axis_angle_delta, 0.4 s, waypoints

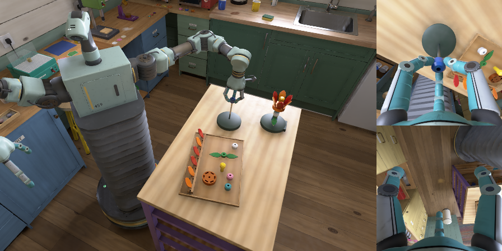R 377 -352 347, 0 0 -100, 0 100 0, 142, tips 0 -82 147, 71 41 147, -71 41 147. L 252 601 178, 0 -2 -100, 97 25 -1, 24, tips 0 19 147, 17 -10 146, -18 -10 147. Base. Camera 995 -51 991, -61 32 -73, 46 89 0

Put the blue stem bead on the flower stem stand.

right position: 0.0 0.0 0.0; rotation: 0.62 -0.77 -0.17 0.1
left position: 0.1 0.0 -3.0; rotation: -0.30 0.95 0.00 4.4; gripper: 1.0; thumb: 0.0 -0.5 -0.2; index: -0.3 0.2 -0.1; middle: 0.7 0.5 -0.2
base: 0.0 0.0 0.0
